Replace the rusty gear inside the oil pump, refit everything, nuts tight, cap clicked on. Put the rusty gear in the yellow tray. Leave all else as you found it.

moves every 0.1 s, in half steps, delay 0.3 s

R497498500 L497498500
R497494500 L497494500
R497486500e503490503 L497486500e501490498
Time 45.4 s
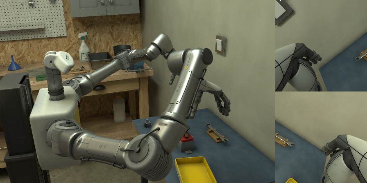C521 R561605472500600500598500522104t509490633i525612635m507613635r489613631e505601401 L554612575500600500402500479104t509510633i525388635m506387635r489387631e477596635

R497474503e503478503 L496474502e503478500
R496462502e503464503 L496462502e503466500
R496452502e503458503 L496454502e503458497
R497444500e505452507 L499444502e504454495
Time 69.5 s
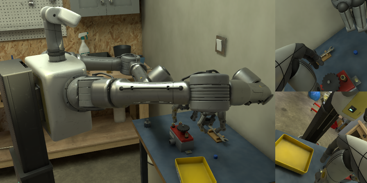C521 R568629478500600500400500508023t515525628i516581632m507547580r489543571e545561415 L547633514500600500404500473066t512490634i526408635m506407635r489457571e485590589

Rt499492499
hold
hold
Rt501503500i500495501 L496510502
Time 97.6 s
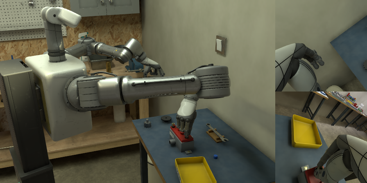C521 R550646504499600501463501407000t517539634i517561635m507548571r489545563e556566452 L518622606500600500404500473067t512491634i526408636m506407636r489456571e419578649

R496498499500604500500t500500499i500500499e499516465
R498498499500614500500
R498498499502616501500t499497500i499503500
R498500499502618501500i499503500
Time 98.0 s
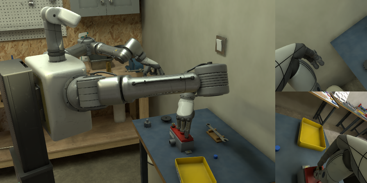C521 R549646505500600500446500416003t516536634i517564635m507548574r489544565e556568449 L517622606500600500404500473067t512491634i526408636m506407636r489456571e418578649

R500498497502618501500t499497500i499503500
R500498497502616501500t500499500i500501500
R498498499501616498500t500502501i500498501m499499507r500499506e467490406
R496498499501616498500t500503501
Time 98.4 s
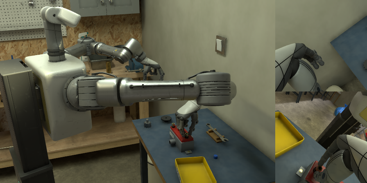C521 R549646505500600499401500484007t516534634i517566635m507548574r489544565e553570433 L517622606500600500404500473067t512491634i526408636m506407636r489456571e418578649

R496496499503592500500t500504500i500496500r500500505
R497498497504548501500t501505500i501496500
R500498500t501505500i500499500
Rt500500499i500497499
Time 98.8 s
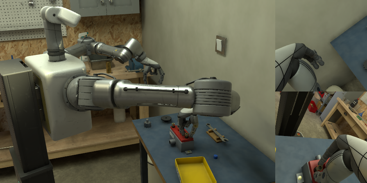C521 R549646505500600499415501553006t516535634i517566636m507547579r489543570e548568419 L517621606500600500404500473067t512491634i526408636m506407636r489456571e418577649

R499498502500500500500t500505498i501490497m500500499r500500499
Rt501512496i503484495m500500496r500500497
Rt501517495i503480493
R498498499501476498500t502516494m500500496r500500497
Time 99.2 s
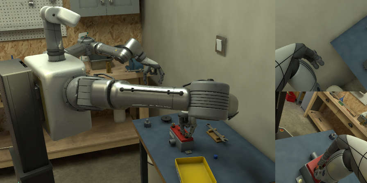C521 R549646504499600500428499570003t516538635i517566636m506547581r489543571e545567413 L517622606500600500404500473067t512491634i526408636m506407636r489456571e419578649

R498498499501430498500t502516494m500500497r500500497
R499498502500396500500t501516494m500500497r500500497e541514590
R500498503498384499500t501515495m500500497r500500497
R499498504498382499500t501516495m500500497r500501497
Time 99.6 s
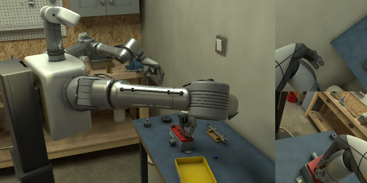C521 R549646504499600500425499566000t517539634i517563636m506547577r489543568e546567414 L517621605500600500404500473067t512491634i526408636m506407636r489456571e419578649

R499498502498380499500t501516495m500500497r500501497
R497498500498380499500t501516495m500500497r500501497
R497498500498382499500t501516494m500500497r500501498e514486588
R497498500497382497500t501516494m500500497r500501498
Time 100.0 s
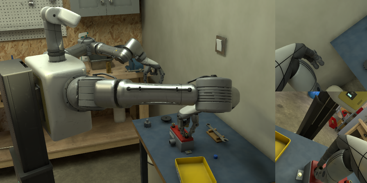C521 R549646504499600501401499484000t517539634i517562636m507547572r489544564e554570437 L517622606500600500404500473067t512491634i526408636m506407636r489456571e419578649

R497498500498382496500t501516494i503484494m500501498r500502499
R497498500498406499500t501509497i502492497r500501500e501474548
R497498500498452499500t500501500i500501500m500500502r500499501
R498498499498510499500t500499500m500499502
